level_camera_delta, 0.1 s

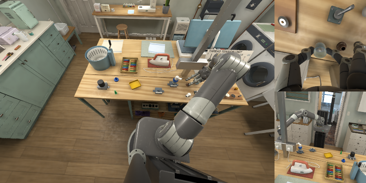R 632 768 564, 0 100 0, -99 0 -13, 34, tips 0 -30 175, 30 111 168, 0 27 177, -30 113 167. Base. Camera 819, 0 87 50, 100 0 0

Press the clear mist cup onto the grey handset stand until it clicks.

R498476499500500500485t500533486i500493504m500453474r500493504 B500500500
